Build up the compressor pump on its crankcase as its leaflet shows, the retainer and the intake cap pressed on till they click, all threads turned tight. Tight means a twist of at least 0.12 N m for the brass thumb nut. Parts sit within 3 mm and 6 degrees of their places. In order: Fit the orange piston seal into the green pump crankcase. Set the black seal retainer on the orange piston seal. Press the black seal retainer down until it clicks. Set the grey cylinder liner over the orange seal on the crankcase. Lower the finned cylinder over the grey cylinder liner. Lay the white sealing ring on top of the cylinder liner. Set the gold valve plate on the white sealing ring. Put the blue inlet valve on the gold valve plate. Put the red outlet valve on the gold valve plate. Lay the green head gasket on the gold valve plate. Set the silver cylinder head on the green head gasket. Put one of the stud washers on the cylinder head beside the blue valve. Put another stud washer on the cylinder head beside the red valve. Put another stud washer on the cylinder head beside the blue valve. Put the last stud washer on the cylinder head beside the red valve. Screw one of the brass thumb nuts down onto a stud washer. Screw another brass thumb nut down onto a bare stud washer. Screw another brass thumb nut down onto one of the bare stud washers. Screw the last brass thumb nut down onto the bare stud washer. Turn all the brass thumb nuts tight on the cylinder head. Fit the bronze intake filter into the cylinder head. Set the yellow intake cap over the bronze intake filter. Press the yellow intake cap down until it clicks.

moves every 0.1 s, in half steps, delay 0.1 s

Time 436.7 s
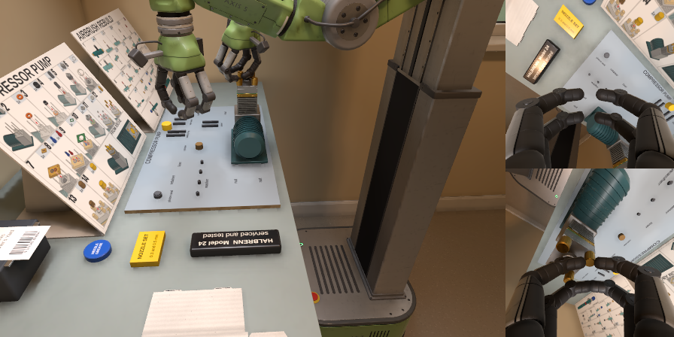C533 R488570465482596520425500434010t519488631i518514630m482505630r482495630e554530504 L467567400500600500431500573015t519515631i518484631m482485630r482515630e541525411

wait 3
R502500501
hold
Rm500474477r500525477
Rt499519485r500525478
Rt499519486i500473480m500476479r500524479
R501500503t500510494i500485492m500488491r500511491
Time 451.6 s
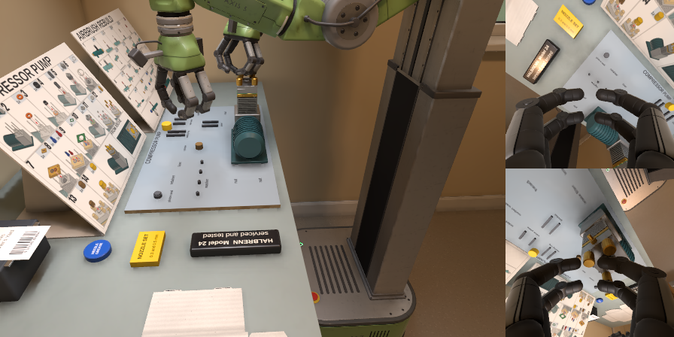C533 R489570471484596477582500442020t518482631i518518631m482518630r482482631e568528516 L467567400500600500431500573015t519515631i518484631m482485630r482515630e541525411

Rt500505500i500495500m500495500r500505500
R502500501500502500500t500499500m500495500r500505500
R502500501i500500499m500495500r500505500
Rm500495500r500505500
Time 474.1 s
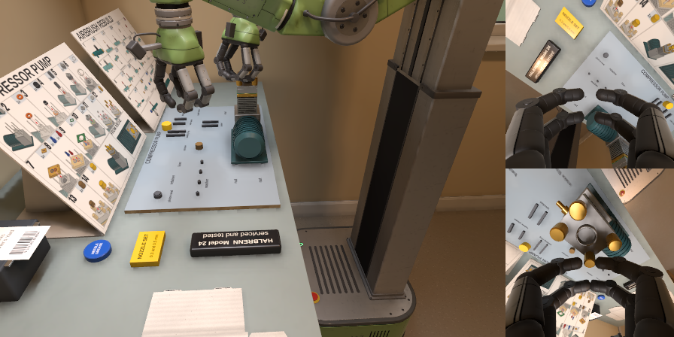C533 R488571459480596480571500430014t518484631i518514630m482507631r482494631e563528513 L467564400500600500431500573015t519515631i518484631m482485630r482515630e541523411

R497498507500554500500t500519488i500474482m500477480r500524479
R495498507500554500500t500518488i500473480m500476479r500525478
R495498507500554500500t500519487i500472479m500475480r500526479
R497498507500554500500i500471479
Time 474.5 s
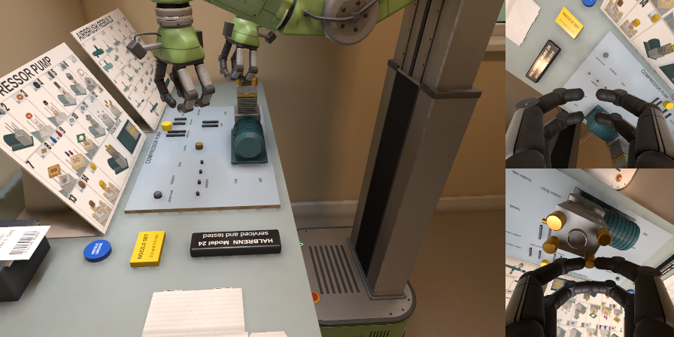C533 R487571460475596489539500408010t519488630i518514630m482506628r482495629e562529513 L468564400500600500431500573015t519515631i518484631m482485630r482515630e540523411

R497498507499554502500i500471478
R496500509499556502500
R498500510500556500500e490494492
R500500511500554500500
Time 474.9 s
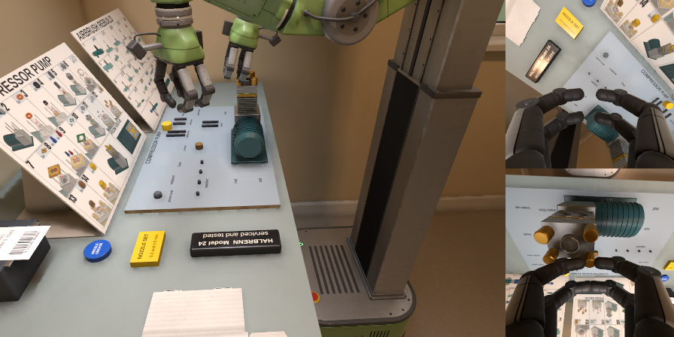C533 R487570462472596500501500400010t519488631i518514630m482506629r482496629e561529511 L468564400500600500431500573015t519515631i518484631m482485630r482515630e540523411

R500500511500554500500
R502500512500556500500
R502500512500556500500
R502500512500556500500
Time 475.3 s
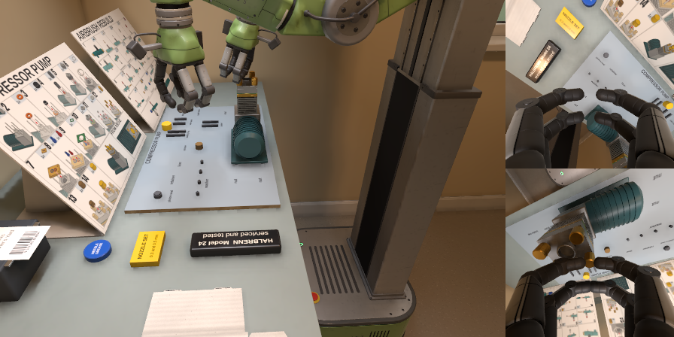C533 R487570464474596510463500407010t519488631i518513630m482506629r482496629e558529508 L468564400500600500431500573015t519515631i518484631m482485630r482515630e540523411

R502500512498552499500
R502500510500534500500
R501500507500514500500
hold
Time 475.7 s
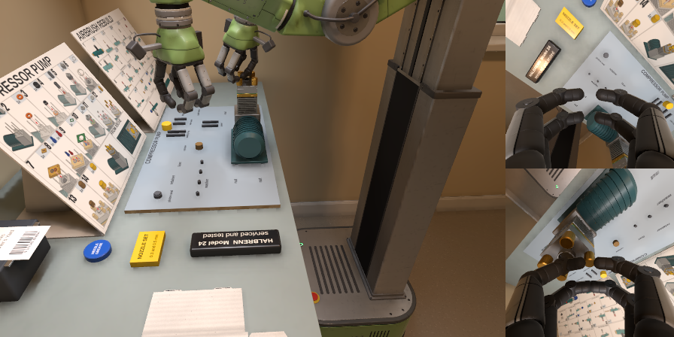C533 R488570465477596516442500419010t519487631i518513630m482506629r482496629e556528507 L467564400500600500431500573015t519515631i518484631m482485630r482515630e540523411

hold
hold
R503502508500526500500
R506502511500546500500
R505502509501536498500
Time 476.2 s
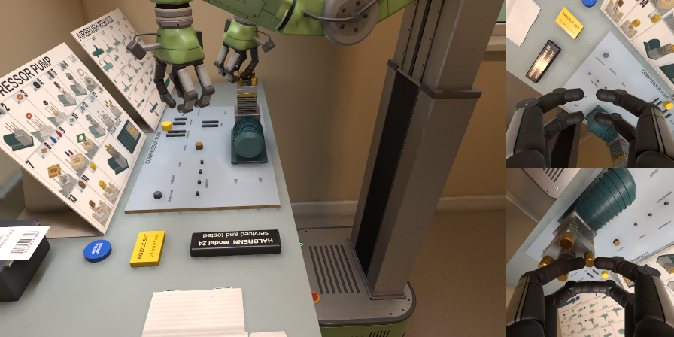C533 R488570465479596518432499426010t519487631i518513630m482506629r482496629e555528505 L468564400500600500431500573015t519515631i518484631m482485630r482515630e541523411

R503502508501516498500
R501502507500504500500
hold
hold
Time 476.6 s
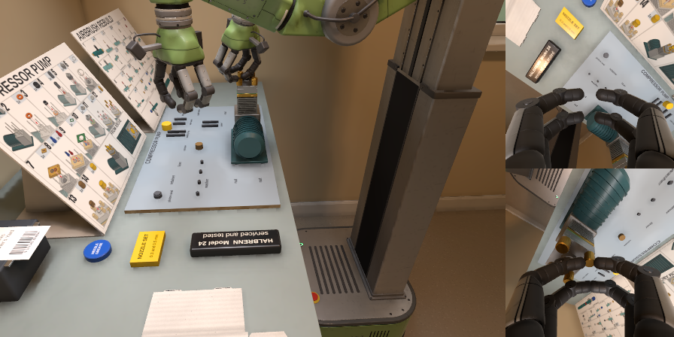C533 R488570465482596520425500434010t519487631i518513630m482506629r482496629e554528505 L467564400500600500431500573015t519515631i518484631m482485630r482515630e541523411

hold
R501500503 L501494503
hold
Rt500519484i500472479
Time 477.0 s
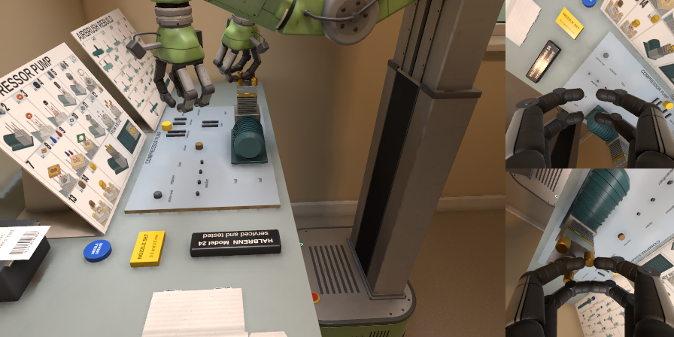C533 R488570465482596521425500434010t519487631i518513630m482506629r482496629e554528504 L467563400500600500431500573015t519515631i518484631m482485630r482515630e540523411

hold
R502500501 L503494503
hold
Rr500525479
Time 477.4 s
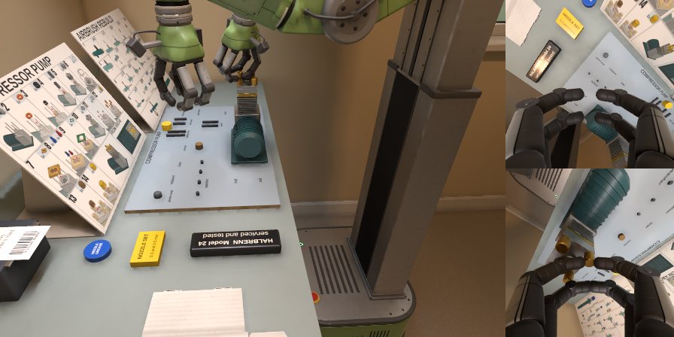C533 R488570465481596521425500434010t519487631i518513630m482506629r482496629e554528504 L467562400500600500431500573015t519515631i518484631m482485630r482515630e540523411

Rm500476479r500524479 L502498501
Rt499519486i500473481m500477481r500523480
R503500503t499510494i500485492m500489492r500511492
R502500505500502500500t501500500i500499500m500502500r500498500
R501502507t500499500i500501500m500504500r500496500
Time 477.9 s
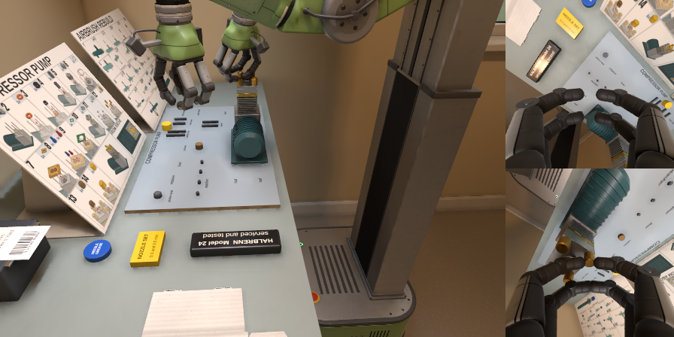C533 R488570465482596520425500434010t519487631i518513630m482506629r482496629e554528504 L467562400500600500431500573015t519515631i518484631m482485630r482515630e540523411

R501502507500502500500t500498500i500502500m500505500r500495500
R502494505t500497500i500502500m500504500r500496500
R500482504500500500500t500496500i500503500m500504500r500496500
R504474502499484497500t500495500i500506500m500509501r500490501
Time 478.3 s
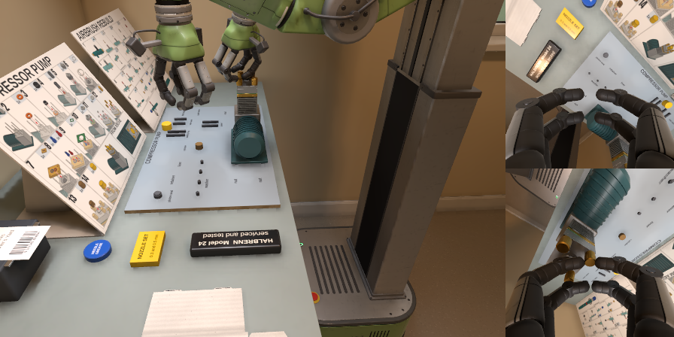C533 R488569466482596521424500435015t519485631i518515630m482511629r482490629e554527505 L467562400500600500431500573015t519515631i518484631m482485630r482515630e540523411

R510474498499464493500t499498500i500504500
R516482494496436490500i500501500m500506501
R519490491495410487500
R522498488494396489500
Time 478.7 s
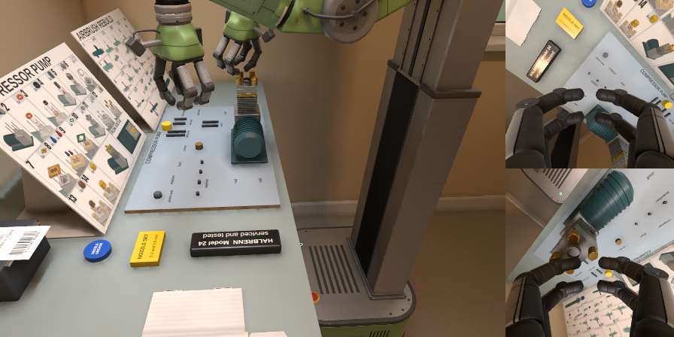C533 R490565465482598512450502413021t518482631i518519630m482519630r482482630e557526508 L467562400500600500431500573015t519515631i518484631m482485630r482515630e540523411

R522500488494392493500
R522500488494390500500
R522498488492390503500m500499500r500501500e533494529
R524500488492394508500e534492527
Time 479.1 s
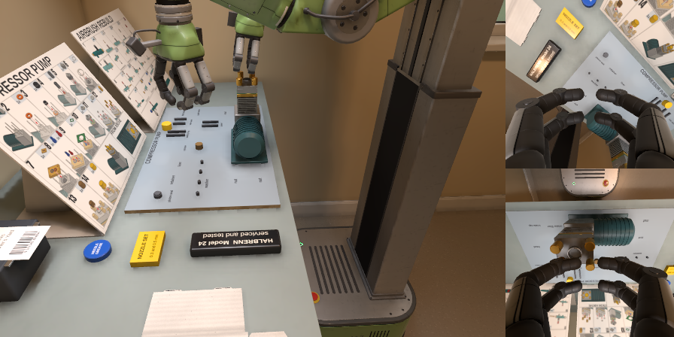C533 R495565462483598494526499404020t518482631i518518630m482519630r482481630e563525513 L467562400500600500431500573015t519515631i518484631m482485630r482515630e540523411

R522500489493400512500
R518506492495420513500
R510516496496452509500
R505524498498478506500
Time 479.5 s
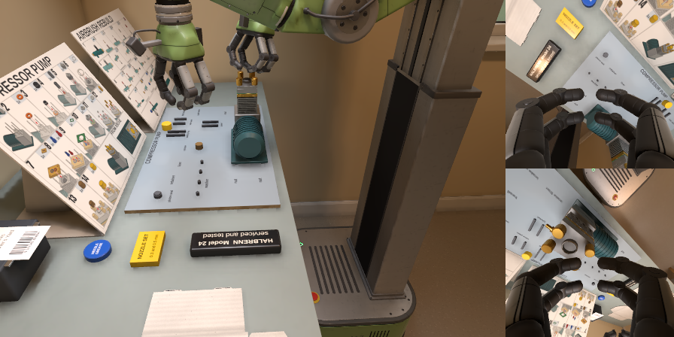C533 R498566459484596479579499438020t518482631i518518630m482518630r482482630e569525517 L468562400500600500431500573015t519515631i518484631m482485630r482515630e540523411

R503526499
R502518501
hold
hold
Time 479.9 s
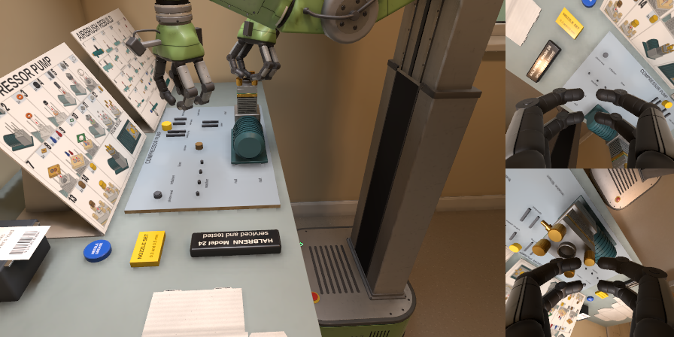C533 R498570459484596477582500443020t518482631i518518630m482518630r482482630e569527518 L467562400500600500431500573015t519515631i518484631m482485630r482515630e540523411

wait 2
R503500499t500503499i500497500m500497500r500503500
Rt500505499i500495500m500496500r500505500
R502500501500502500500
Rt500504500i500495500m500496500r500505500
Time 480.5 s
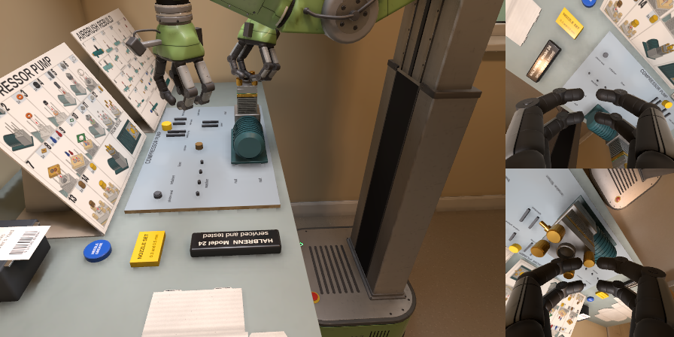C533 R499571459484596477582500443014t518485630i518515630m482515630r482485630e569527518 L467562400500600500431500573015t519515631i518484631m482485630r482515630e540523411

Rt500498500i500500501m500496501r500505500
R503498499500502500500m500496501r500505500
Ri500500499m500496500r500505500
R502500501500506500500m500495500r500505500
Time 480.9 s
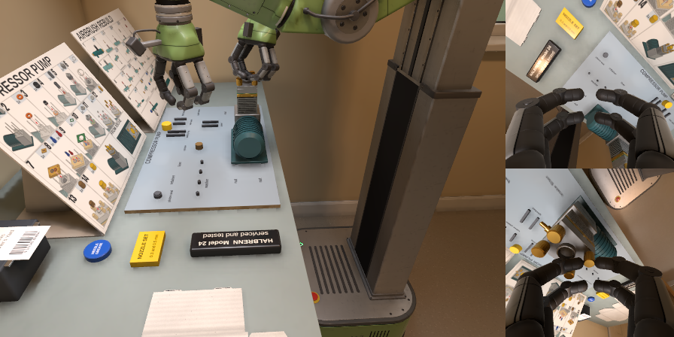C533 R499570459484596477581500441015t518484631i518514631m482511631r482491630e569527518 L468562400500600500431500573015t519515631i518484631m482485630r482515630e540523411

R498500504500522500500m500495500r500505500
R498500506500540500500m500495500
R498498506500552500500t500505499i500494498m500495497r500505497
R497498507500554500500t500513494i500483491m500485489r500515489
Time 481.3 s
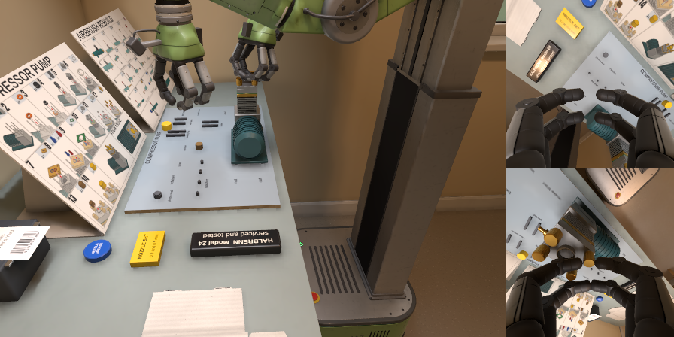C533 R498571459480596481568500427015t518484630i518514630m482507631r482494631e569527518 L467562400500600500431500573015t519515631i518484631m482485630r482515630e540523411

R497498507500554500500t500518488i500475482m500477479r500524479
R497500507500554500500t500518487i500474480m500475478r500525478
R497500507500554500500t500519487i500472479m500474479r500526479
R499500508500554500500
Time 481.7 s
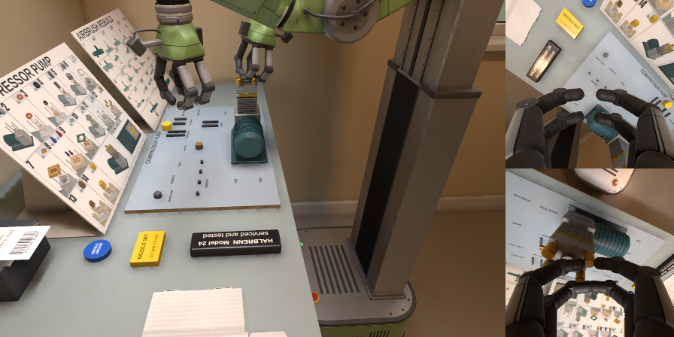C533 R497570461474596490535500406010t517487630i518513630m482506629r482496629e568528518 L468562400500600500431500573015t519515631i518484631m482485630r482515630e540523411

R499500508500556500500
R501500509500556500500t502519486
R500502511500554500500
R502502510500554500500e489494489
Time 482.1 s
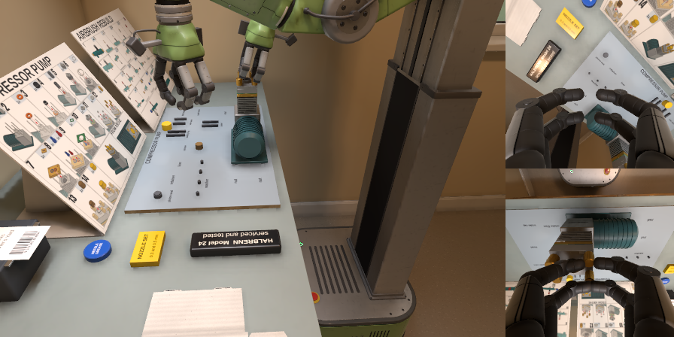C533 R497570463473596501496500400010t518487631i518513630m482506630r482496629e566529515 L467562400500600500431500573015t519515631i518484631m482485630r482515630e540523411

R502502510500556500500
R502502510500556500500
R502502512500556500500
R502502510500552500500
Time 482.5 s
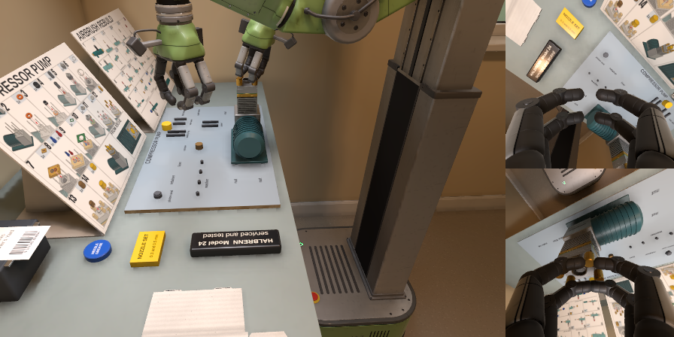C533 R497570464475596511458500409010t519487631i518513630m482506630r482496629e563528512 L468562400500600500431500573015t519515631i518484631m482485630r482515630e540523411

R501502507500534500500
R501502507
hold
hold
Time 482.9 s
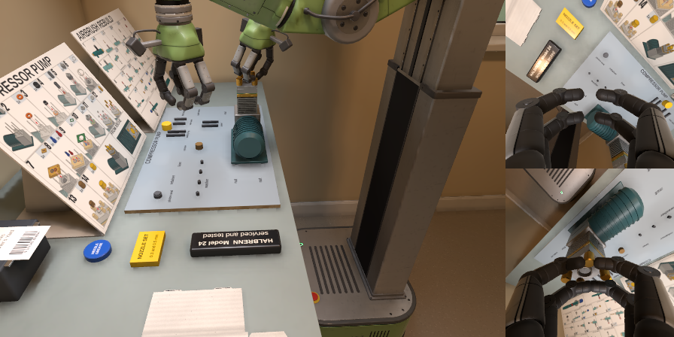C533 R498570465478596516441500419010t519487631i518513630m482506630r482496629e562528511 L467562400500600500431500573015t519515631i518484631m482485630r482515630e540523411

hold
R503504508500526500500
R504504510500546500500t499519484i500472480
R505504509500536500500
R501502507502516501500
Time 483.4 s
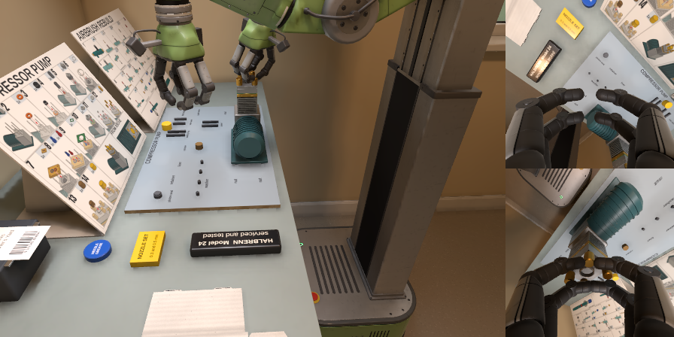C533 R498570466482596520427500432010t518487631i518513629m482506630r482496629e560528509 L468562400500600500431500573015t519515631i518484631m482485630r482515630e540523411

hold
hold
R501502509500498500500
hold
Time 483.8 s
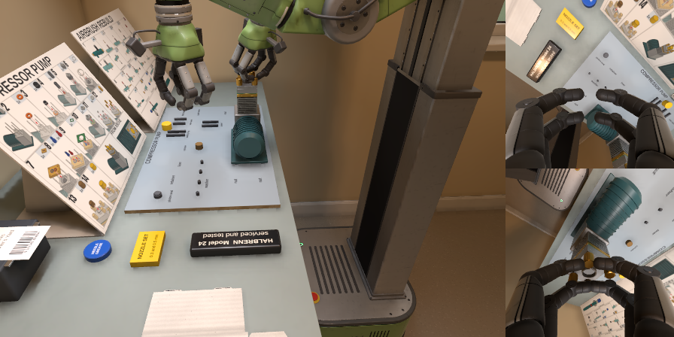C533 R498570466482596521424500435010t517486631i518513629m482506630r482496629e560528509 L468562400500600500431500573015t519515631i518484631m482485630r482515630e540523411

Ri500473482
hold
R501500503500500500500 L501494503
hold
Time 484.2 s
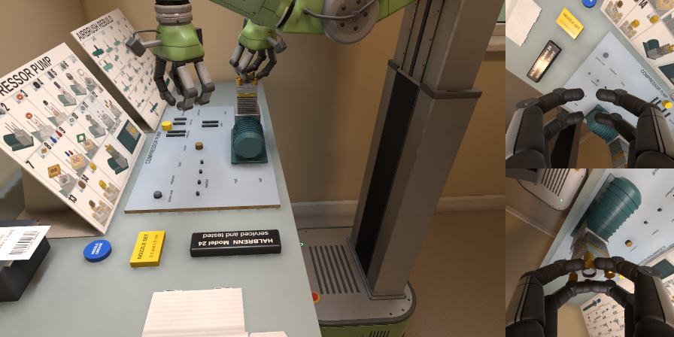C533 R498570465482596520424499435010t517486631i518512629m482506630r482496629e560528509 L467562400500600500431500573015t519515631i518484631m482485630r482515630e540522411

hold
hold
R502500501500500500500 L502494501
hold
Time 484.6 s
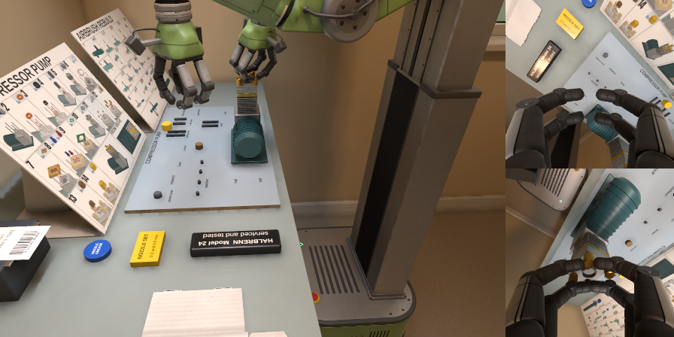C533 R498570465482596520424499435010t517486631i518512629m482506630r482496629e560528509 L467562400500600500431500573015t519515631i518484631m482485630r482515630e540522411

Rr500525479
Rt502521483i500473482m500475478r500524478
Ri500474484m500477480r500523480 L504498502
R501500503t501511493i500486493m500489491r500511491
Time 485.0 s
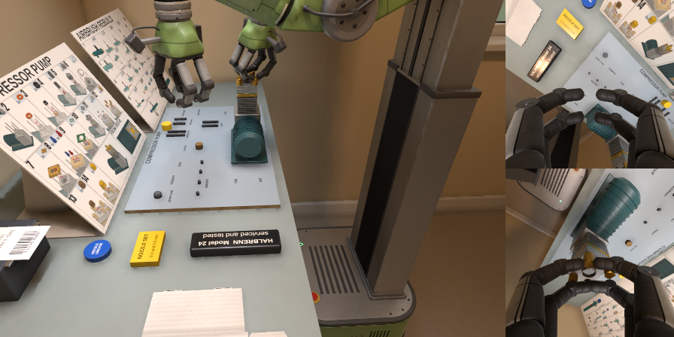C533 R498570466482596520424499435010t519486631i518513630m482506630r482496629e560528509 L467561400500600500431500573015t519515631i518484631m482485630r482515630e540522411

R500502506t498500500i500499499m500502500r500498500 L502498501
R500502506502500501500t498498500i500500499m500504500r500496500
Ri500501500m500505501r500495501
R500494506t499497501i500502500m500504500r500495500
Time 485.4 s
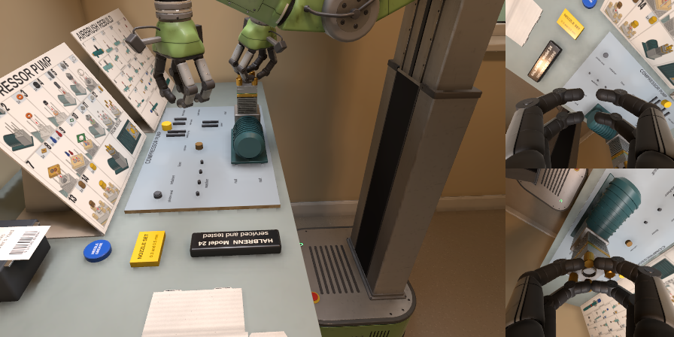C533 R498570466482596521424500435012t517485630i518513629m482510630r482493629e560528509 L468561400500600500431500573015t519515631i518484631m482485630r482515630e540522411

R501482507500498500500t499496501i500504500m500504500
R500474504499484497500t500495500i500506500m500509500r500491500
R498474506499464493500t501497500i500503501m500508501r500490501
R492482508496436490500t501500500r500492501
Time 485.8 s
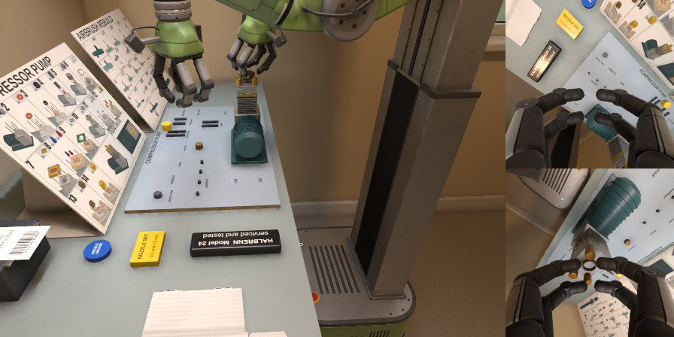C533 R498566467482597518433501426022t517480631i518518630m482517630r482485630e560526510 L467561400500600500431500573015t519515631i518484631m482485630r482515630e540522411

R486492512495412487500t501502500i500500501m500502501
R484498513494396489500
R481498514494392493500
R481498514494392500500m500499500e520490515
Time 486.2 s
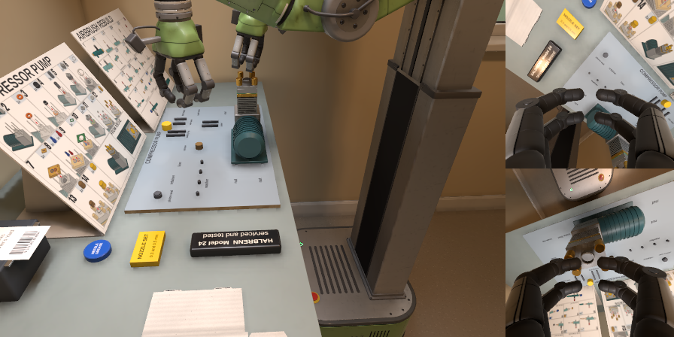C533 R494565469483599501496500400020t518482631i518518631m482519631r482481630e563525513 L467561400500600500431500573015t519515631i518484631m482485630r482515630e540522411

R482498512494390504500r500501501
R486500514494392508500
R486500514492398514500m500499500r500501500
R487508510493422512500
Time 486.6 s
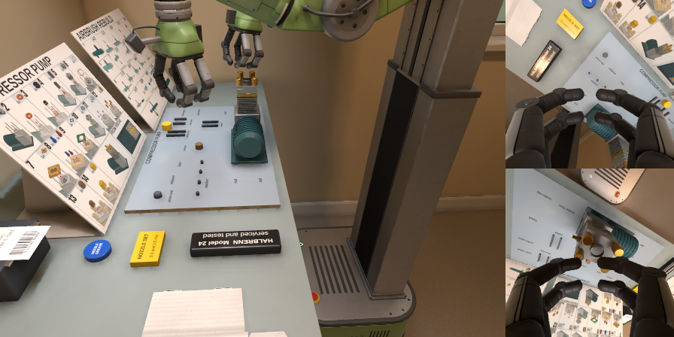C533 R490565471484597483567498426020t518482631i518518631m482519631r482482631e567524516 L467561400500600500431500573015t519515631i518484631m482485630r482515630e540522411

R493518506496452509500
R498524504500478506500
R502524501
R502516501
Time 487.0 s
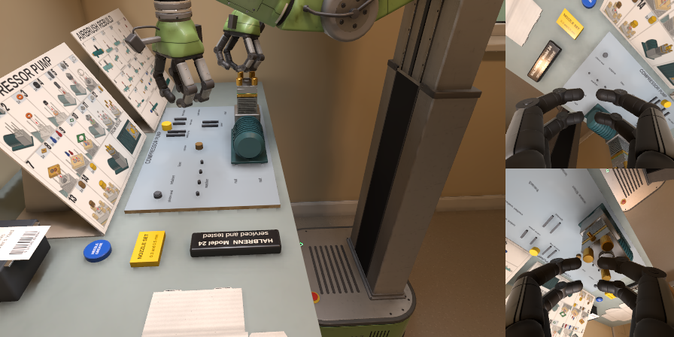C533 R489569471484596477582500443020t518482631i518518631m482518631r482482631e568525516 L467561400500600500431500573015t519515631i518484631m482485630r482515630e540522411

R502506501500500500500
hold
R502500501
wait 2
Ri500499500m500499500
Rt500505500i500495500m500495500r500505500
hold
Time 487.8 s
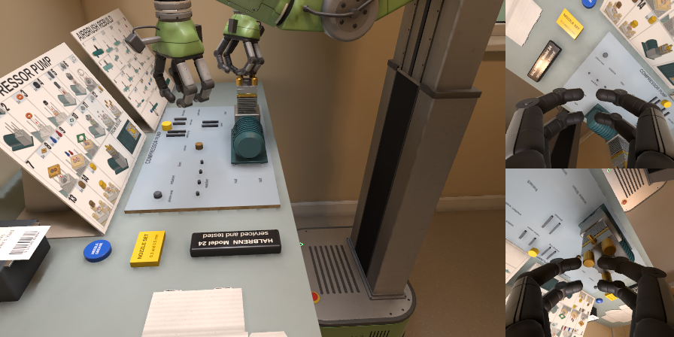C533 R489571471484596477582500443019t518482631i518517631m482518631r482482631e568525516 L467561400500600500431500573015t519515631i518484631m482485630r482515630e540522411

R502498501500502500500i500495500m500495500r500505500
Rt500499499i500495500m500495500r500505500
Rt500498499i500500499m500495500r500505500
R502500501500502500500i500500499m500495500r500505500
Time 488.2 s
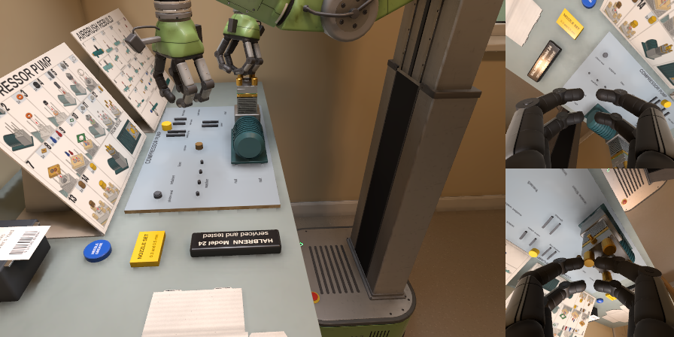C533 R489570471484596477581500442013t518485631i518513632m482512631r482488631e568525516 L467561400500600500431500573015t519515631i518484631m482485630r482515630e540522411

Rm500495500r500505500
R500500500500504500500m500495500r500505500
R499500502500522500500t500505498i500494497m500495497r500505497
R498498506499542502500t500512494i500483490m500485489r500514489
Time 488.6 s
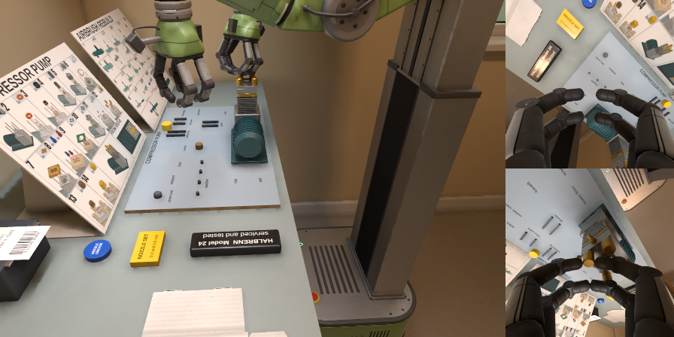C533 R489571471484596478579500439015t518484631i518514631m482507631r482493631e568526516 L467561400500600500431500573015t519515631i518484631m482485630r482515630e540522411

R497498507499552502500t500518489i500475482m500477480r500523480
R497498507500554500500t500518488i500473480m500476479r500524479
R497498507500554500500t501519487i500471479m500475480r500525480
R497498507500554500500
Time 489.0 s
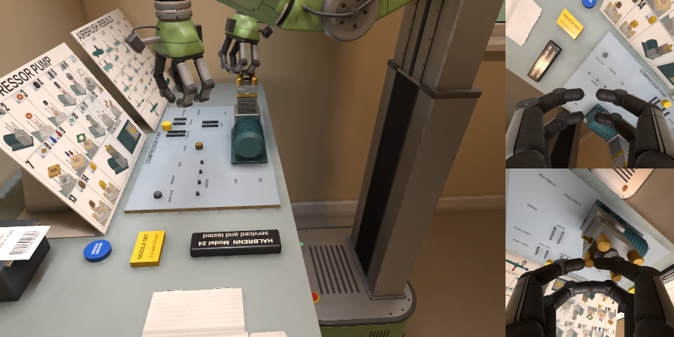C533 R488570473476596485552500415010t517487630i518513630m482505629r482495628e569527517 L468561400500600500431500573015t519515631i518484631m482485630r482515630e540522411

R499500508500554500500t501519486
R501500509500556500500e494498498
R501500509500556500500
R501500509500556500500
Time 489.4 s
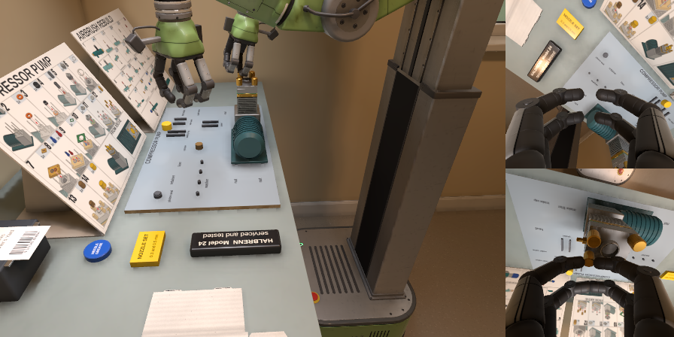C533 R487570474473596496516500401010t520487631i518513630m482505629r482495629e568527516 L468561400500600500431500573015t519515631i518484631m482485630r482515630e540522411

R500500511500554500500
R500500511500554500500
R500500511500556500500
R502500512500556500500
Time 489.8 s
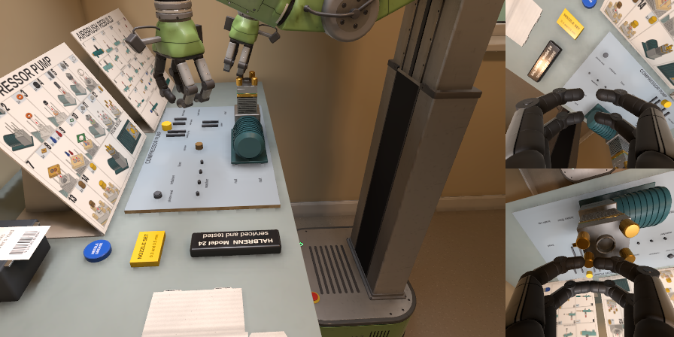C533 R487570476473596506477500403010t520487631i518512630m482505629r482495629e565528515 L468561400500600500431500573015t519515631i518484631m482485630r482515630e540522411

R502500512499556502500
R502500512499552502500t498520485i501472479m500475479
R502502510500534500500
hold
